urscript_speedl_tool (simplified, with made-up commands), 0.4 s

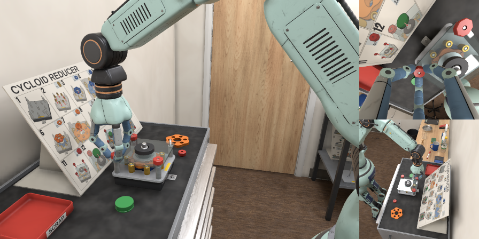R -159 331 602, 0 100 0, 100 0 -7, 18, tips 0 -17 146, 14 9 146, -15 8 146. Base. Camera 1380, 0 37 93, 100 0 0

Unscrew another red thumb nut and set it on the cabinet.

speedl(in_tool([0.003, 0.003, 0.000, -0.02, -0.01, -1.96]), a=5)
rq_move(248)
set_thumb([0.000, 0.005, -0.004])
set_index([-0.003, -0.003, -0.004])
set_middle([0.004, -0.002, -0.004])
set_base([0.000, 0.000, 0.000])
